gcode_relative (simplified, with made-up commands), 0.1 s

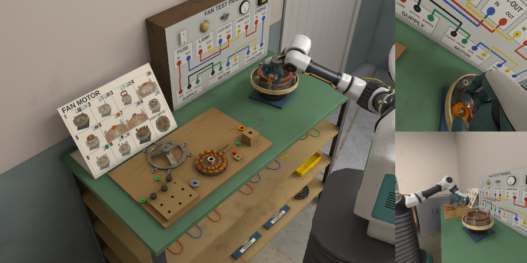R 487 -545 158, 0 1 -100, 88 -48 -1, 12, tips 18 28 107, 18 64 108, 6 45 63, -10 42 56, -22 42 51. Base. Camera 122 766 1098, 36 -65 -67, -89 -45 -4

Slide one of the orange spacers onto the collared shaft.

G91 G1 X2.5 Y-15.3 Z4.6 A0.3 B0.2 C-4.1 S0.0
